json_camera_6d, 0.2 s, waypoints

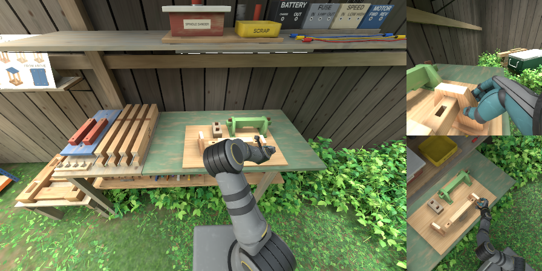R 349 71 804, -4 -4 100, 100 3 4, 13, tips 13 25 104, 19 50 105, 4 51 105. Base. Camera 698, 0 -73 -69
{"arm": {"position": [0.349, 0.071, 0.804], "rotation": [0.029, -0.999, -0.036, 0.999, 0.028, 0.041], "gripper": 0.013, "thumb": [0.013, 0.025, 0.104], "index": [0.019, 0.050, 0.105], "middle": [0.004, 0.051, 0.105]}, "base": [0.000, 0.000, 0.000]}

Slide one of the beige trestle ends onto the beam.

{"arm": {"position": [0.323, 0.072, 0.802], "rotation": [0.029, -0.999, -0.038, 0.999, 0.028, 0.041], "gripper": 0.000, "thumb": [0.018, 0.055, 0.090], "index": [0.016, 0.029, 0.095], "middle": [0.004, 0.040, 0.100]}, "base": [0.000, 0.000, 0.000]}
